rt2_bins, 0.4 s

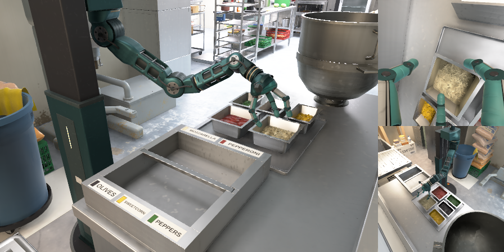R 249 -661 998, -6 -52 -85, 19 83 -52, 104, tips 0 -61 152, 52 30 152, -52 30 152. Base. Camera -674 -988 1446, 70 54 -46, 61 -79 -1

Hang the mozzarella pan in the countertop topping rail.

0 166 116 118 119 139 161 74 128 128 128 128 128 128 128 128 128 128 128 128
